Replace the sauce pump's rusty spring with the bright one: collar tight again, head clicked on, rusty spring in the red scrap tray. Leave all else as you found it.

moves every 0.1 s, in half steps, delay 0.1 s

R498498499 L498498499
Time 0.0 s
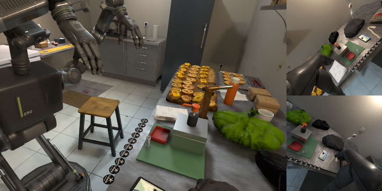C528 R456547387500600500584500446096t515488623i521606624m504606625r487607622l472604602e382529349 L483546477500600500415500553096t515512623i521394624m504394625r487393622l472396602e427548538

R496492500 L496492500
R493476501e506490500 L493476501e498482506
R490456502499500497500e506474500 L491456501499500497500e494462508
R493442501e504462506 L491442501e491446507
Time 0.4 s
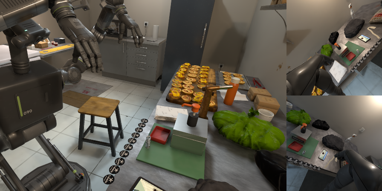C528 R455541388501600500584499446096t515488623i521606624m504606625r487607622l472604602e383527350 L482540478501600499416501553096t515512623i521394624m504394625r487393622l472396602e426544538

R494442500e504462512 L494440500e491442501
R499450497e504464510 L498448499e494446500
R502456496e502464510 L503456497e497450503
R504460495e503464508 L504460495e497452503
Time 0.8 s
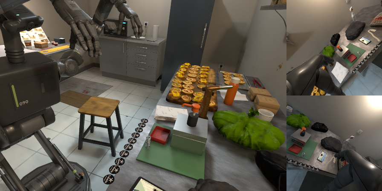C528 R455532388501600500584499446096t515488623i521606624m504606625r487607622l472604602e383519351 L482531478501600499416501554096t515512623i521394624m504394625r487393622l472396602e425533538

R503462497e502466505 L504462495502500501500e498452504
R502476494502500501500e503470499 L502472494e501460507
R502492494e504486495 L502488494
hold
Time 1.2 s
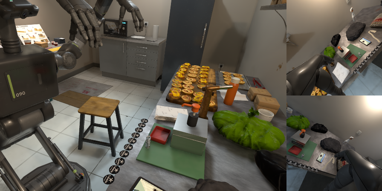C528 R456527388500600500584500446096t515488623i521606624m504606625r487607622l472604602e383513351 L483525478501600500416500554096t515512623i521394624m504394625r487393622l472396602e424524539

hold
hold
L496496498500500500500
hold
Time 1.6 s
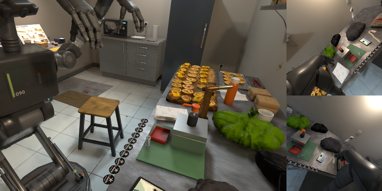C528 R456527387500600500584500446096t515488623i521606624m504606625r487607622l472604602e383514351 L483526477500600500416500554096t515512623i521394624m504394625r487393622l472396602e425525539

B504502499
B515506496
B528512491
B541518488
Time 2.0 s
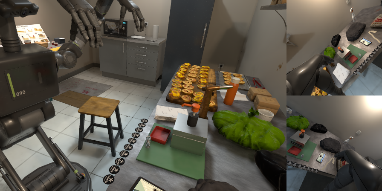C528 R459526386501600500584499446096t515488623i521606624m504606625r487607622l472604602e388514350 L487525476501600500416501555096t515512623i521394624m504394625r487393622l472396602e432525537

B551522485
B557524483
B558524482
R490494498500500500500 B556523483
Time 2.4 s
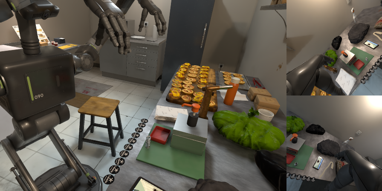C528 R487528375500600500581500441096t515488623i521606624m504606625r487607622l472604602e408514345 L519527463500600500419500559096t515512623i521394624m504394625r487393622l472396602e461525529

B551521485
B541517488
B531513491
B518508495
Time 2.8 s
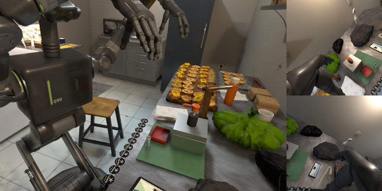C528 R501527368500600501579501438096t515488623i521606624m504606625r487607622l472604602e424514339 L536526455500600500421500561096t515512623i521394624m504394625r487393622l472396602e483525522

hold
hold
hold
hold
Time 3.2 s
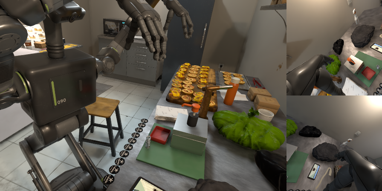C528 R500526368500600500579500438096t515488623i521606624m504606625r487607622l472604602e425514339 L536525455501600500421501562096t515512623i521394624m504394625r487393622l472396602e485525522

hold
hold
hold
L496496498
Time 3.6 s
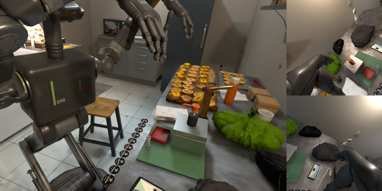C528 R502527368500600500579500438096t515488623i521606624m504606625r487607622l472604602e426514339 L538526455500600500421500562096t515512623i521394624m504394625r487393622l472396602e485525522

hold
hold
hold
Lr500501500
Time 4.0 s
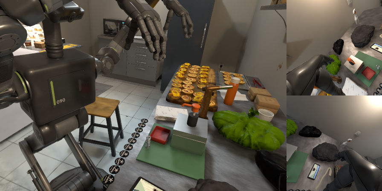C528 R501527368500600500579500438096t515488623i521606624m504606625r487607622l472604602e426514339 L537526455500600500421500562096t515512623i521394624m504394625r487393622l472396602e485525522

Li501500500m501500500r500518501l500505503
Li502500500r501547490l503533506
Lm502500500r502563461l507560489
Li502500500r502546449l507559460
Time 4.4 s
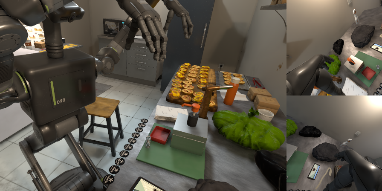C528 R502527368500600500579500438096t515488623i521606624m504606625r487607622l472604602e426514339 L537526455500600500421500562096t515512623i523395624m505394625r488440611l476429608e485525522

Lr501520456l502532454
Ll500507468
Lr501501493l500499491
L499500497t500498501i500505501m500502500r501500497l501499496
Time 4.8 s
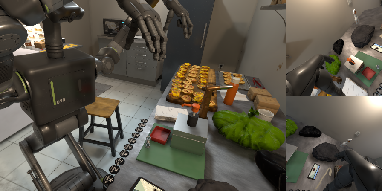C528 R501527368500600500579500438096t515488623i521606624m504606625r487607622l472604602e426514339 L537526455500600500421500562096t515512623i524395624m506394625r490460568l478461562e485525522

L505510489500508500500t500493501i500511501m500508500
L513524479500516500500t500489501i500514501m500512500
L525544465500520500500t500488501i500512500m500512500
L535560452500520500500t500487500i500511500m500512500
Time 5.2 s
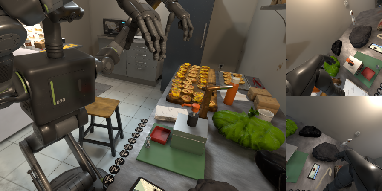C528 R501527368500600500579500438096t515488623i521606624m504606625r487607622l472604602e426514339 L541532450500600500428500569077t515500624i524410626m506406625r490460566l479461560e488527521

L541572443500520500500t500488500i500510500m500512500
L542576442500520500500t500489500i500504500m500511500
L542578442500520500500t500495500i500504500m500505500
L542580442498520499500t500501500i500500499m501500500
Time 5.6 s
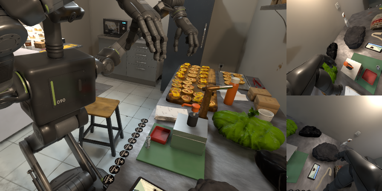C528 R502527368500600500579500438096t515488623i521606624m504606625r487607622l472604602e426514339 L548546440500600501437499578057t515489624i524417626m506418625r490460566l479461560e496530518

L541580443498520499500t500489499i499507499m500505499r500500499l500500499
L540580445498522499500t500499500i500501500m500502500r499500500
L540582445500522500500t500490499i500505500m500505499
L539584447500520500500t500503500i500498500m500499500r500500501
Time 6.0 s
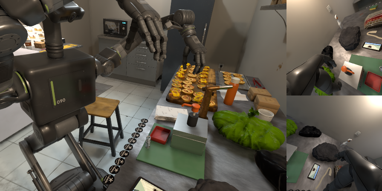C528 R502527368500600500579500438096t515488623i521606624m504606625r487607622l472604602e426514339 L557563429499600500449499586049t515485624i523421625m506420625r490460566l478461559e504533512

L539586449499520497500i500498500
L535586452499520497500m500498501
L528584460498520499500
L521574470498520499500
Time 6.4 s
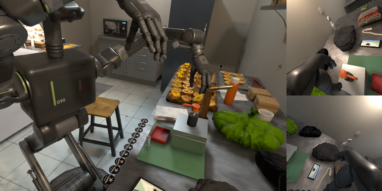C528 R502527367500600500579500438096t515488623i521606624m504606625r487607622l472604602e426514339 L565580420500600501462499592053t515487624i523419625m506419625r490460566l478461559e512536505

L511556483498520499500
L502538494498520499500
L496518498498514499500
hold
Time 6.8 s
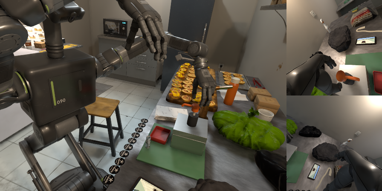C528 R502527367500600500579500438096t515488623i521606624m504606625r487607622l472604602e426514339 L566590417500600500474500597053t515487624i523419625m506419626r490460566l478461559e515540503

hold
hold
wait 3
L496494500
hold
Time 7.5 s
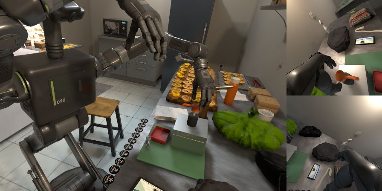C528 R502527367500600500579500438096t515488623i521606624m504606625r487607622l472604602e426514339 L566590417500600499475500597053t515487624i523419625m506419626r490460566l478461559e515540503

hold
hold
L494512500t500494500i500505500m500505500
L492528499
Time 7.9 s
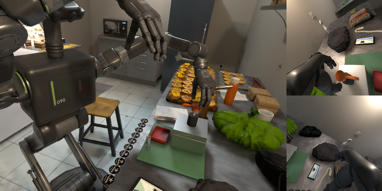C528 R502527367500600500579500438096t515488623i521606624m504606625r487607622l472604602e426514339 L566591417500600500475500597048t515485624i523421625m506421626r490460566l478461559e515540503

L491536501i500505500m500505500
L496532500t500496500i500505500m500505500
L497524501t500497500i500505500m500505500
L496516498t500497500m500505500
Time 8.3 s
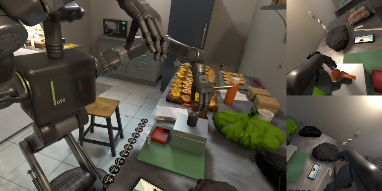C528 R502527367500600500579500438096t515488623i521606624m504606625r487607622l472604602e426514339 L565597417500600500475500597038t515480624i523427625m506427626r490460566l478461559e516542503

L496506498t500497500i500504500m500505500
Lt500496500i500504500m500505500
Li500504500m500506500
Lt500496500i500504500m500506500
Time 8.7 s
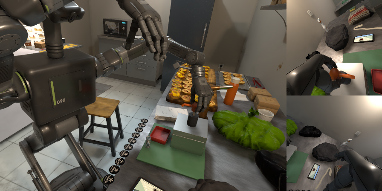C528 R502527367500600500579500438096t515488623i521606624m504606625r487607622l472604602e426514339 L565598417500600500475500597029t515476624i523432625m506433626r490460566l478461559e516543503

Lt500496500i500504500m500506500
Lt500501500i500504500m500500499
Li500505500
Lt500491498i500502499m500506498r500500499
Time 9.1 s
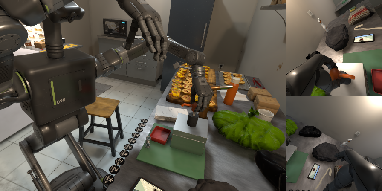C528 R502527367500600500579500438096t515488623i521606624m504606625r487607622l472604602e426514339 L565598417500600499475501597028t515478625i524435625m506434625r490460566l478461559e516543503

Lt502477494i499507498m500512496r500500497l501500498
Lt502475493i499507497
Lt502476493i498510497m499513495r500500497l501499497
L497494501t502475492i498512496m499514494r500500497
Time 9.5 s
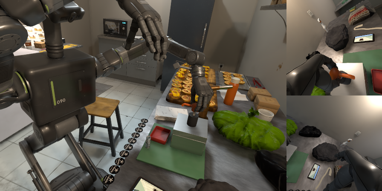C528 R502527367500600500579500438096t515488623i521606624m504606625r487607622l472604602e426514339 L565598417500600499475501597023t516474624i524435625m507435625r490460563l479460557e516543503

L497490501m499515494r500500497l500500498
L496486498t502474492r500500497l500500498
L496484498t502474491i498513496r500500497l500500498
L496480498t503470489i498514495m499517492l500499498
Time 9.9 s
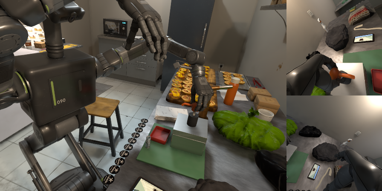C528 R502527367500600500579500438096t515488623i521606624m504606625r487607622l472604602e426514339 L565598418500600500475500597023t516474624i524435625m506436626r490460560l479460554e516543504

L496476498t503467487i498516494m499518491r500499497l500499498
L496470498m499519491l500499498
L496470498l500499498
L496476498r499499499
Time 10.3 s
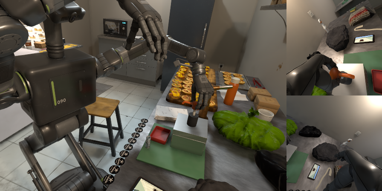C528 R501527368500600500579500438096t515488623i521606624m504606625r487607622l472604602e425514339 L565593417500600499474501597022t516473624i524435625m506436626r490459557l478458552e515541504

hold
L498498499502500501500
Lr500499499
L497498501
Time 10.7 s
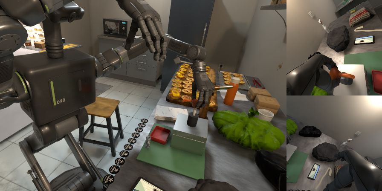C528 R502527367500600500579500438096t515488623i521606624m504606625r487607622l472604602e426514339 L565593417500600500474500597022t516473624i524435625m506436626r490458556l478458551e515541503

hold
L494494500
L490484494
L479480487500502500500
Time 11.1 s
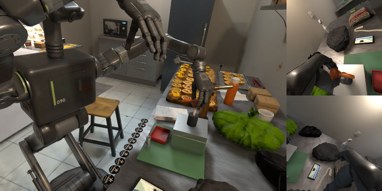C528 R502527367500600500579500438096t515488623i521606624m504606625r487607622l472604602e426514339 L565592417500600500474500597022t516473624i524435625m506436626r490458556l478458551e515541503

L461490473
L443512461
L432536450500502500500
L427554448
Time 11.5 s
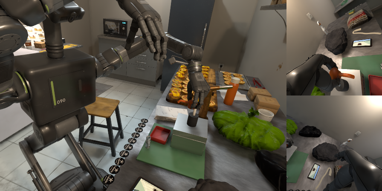C528 R502527367500600500579500438096t515488623i521606624m504606625r487607622l472604602e426514339 L556594410500600500476500597022t516473624i524435625m506436626r490458556l478458551e515538501

L427566448500502500500
L431570452
L436574456500502500500
L442580458
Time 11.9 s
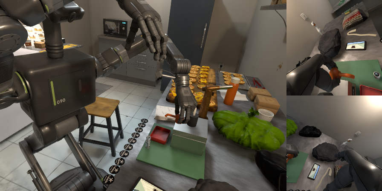C528 R502527367500600500579500438096t515488623i521606624m504606625r487607622l472604602e426514339 L541610399500600500477500597022t516473624i524435625m506436626r490458556l478458551e517534494

L446586462
L451590467498502499500e517488423
L458590471e523508429
L464588476500502500500e531536446
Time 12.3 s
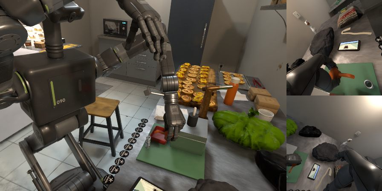C528 R502527367500600500579500438096t515488623i521606624m504606625r487607622l472604602e426514339 L533627393500600500478500598022t516473624i524435625m506436626r490458556l478458551e520532479

L474578485500502500500e534560471
L487566490
L495550496m499520490r500499500
L496538498498502499500
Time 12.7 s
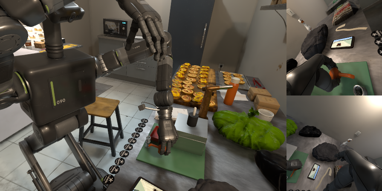C528 R502527368500600500579500438096t515488623i521606624m504606625r487607622l472604602e426514339 L529641391500600500479500598022t516473624i524435625m505436626r490458556l478458551e526544475

L496526498
L498516499
hold
hold
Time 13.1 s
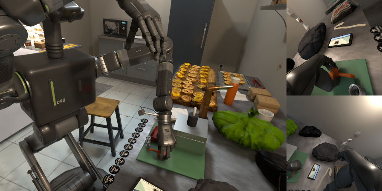C528 R502527367500600500579500438096t515488623i521606624m504606625r487607622l472604602e426514339 L529645391500600500480500598021t516473624i524435625m503437625r490457556l478458551e528548475

Lt502470489m502518491
Lt501485496i499508498m501509496
Lt500501500i500499500m499500500
Lm499499500
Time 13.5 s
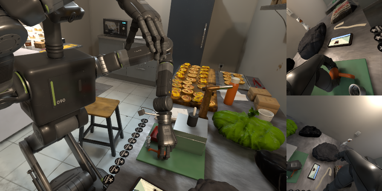C528 R502527367500600500579500438096t515488623i521606624m504606625r487607622l472604602e426514339 L529645391500600500480500598023t516474624i524435625m504437625r490457556l478458551e528548476

Lt500501500i500498500m499499500
Lt500501500i500498500m500498500
Lt500502500i500497500m500497500
Lt500508500i500491500m501489500r500500503l500500502
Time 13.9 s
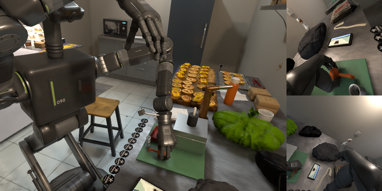C528 R502527367500600500579500438096t515488623i521606624m504606625r487607622l472604602e426514339 L529645391500600500480500598028t515476624i524432625m503434625r490457556l478458551e528548476

Lt500513500i500486500m502485500r500500504l501502505
Lt500513500i500486500m502484500r500501504l500501503
Lm502490500r500502506l501502505
Lr500503504l500501504
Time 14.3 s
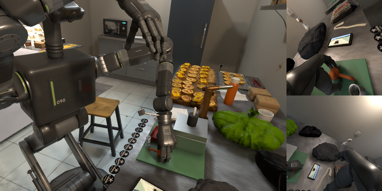C528 R502527367500600500579500438096t515488623i521606624m504606625r487607622l472604602e426514339 L529645391500600500480500598057t515489624i524417625m505417625r490458561l478460555e528548476

Lr500501502
Lr500500502
Lm501500500r500500502l501500501
L496486498500504500500
L496468500500512500500e483444473
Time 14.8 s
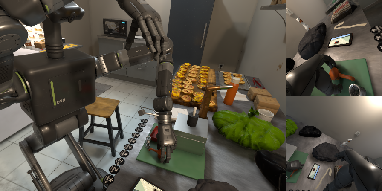C528 R502527367500600500579500438096t515488623i521606624m504606625r487607622l472604602e426514339 L529645391500600500481500598060t515491624i524416625m506416625r490460565l479461559e528547475

L497454501500516500500e472418462
L504450502501512498500e470424472
L507454503501508498500e484466508
L504458506500506500500e498508547
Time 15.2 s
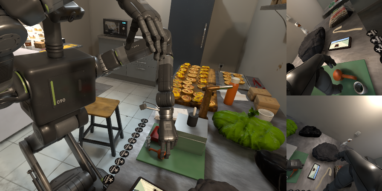C528 R501527367500600500579500438096t515488623i521606624m504606625r487607622l472604602e426514339 L530636391501600500489500599060t515491624i524416625m507416625r490460566l479461559e523534471

L503456508499508502500e504530562
L514442514500512500500e502540572
L527420522500516500500
L541404532500518500500
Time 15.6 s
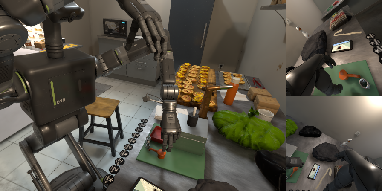C528 R502527368500600500579500438096t515488623i521606624m504606625r487607622l472604602e426514339 L533627393500600500495500600060t515491624i524416625m507416625r490460566l479461559e523541486

L549400538500520500500
L556406543500522500500
L559412544502522501500
L564416549503520499500
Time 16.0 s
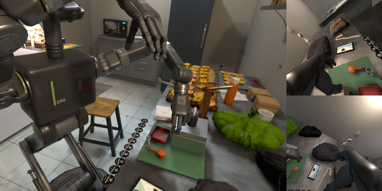C528 R502527368500600500579500438096t515488623i521606624m504606625r487607622l472604602e426514339 L543608401500600499509501600060t515491624i524416625m507416625r490460566l479461559e521546496

L569422553501520498500
L571440554500520500500
L569464553502520501500
L558498544503520499500
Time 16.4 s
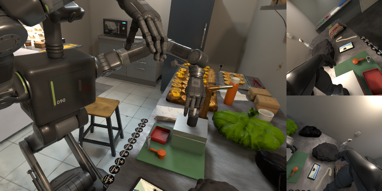C528 R502527367500600500579500438096t515488623i521606624m504606625r487607622l472604602e426514339 L557594411499600499523501597060t515491624i524416625m507416625r490460566l479461559e521547496

L541532532501520498500
L523548518501520498500
L510544508500520500500
L499526502500514500500
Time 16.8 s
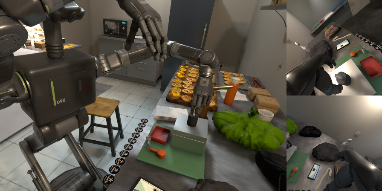C528 R502527367500600500579500438096t515488623i521606624m504606625r487607622l472604602e426514339 L565601417500600500536501593060t515491624i524416625m507416625r490460566l479461559e524550493

hold
L496498498501502498500
hold
hold
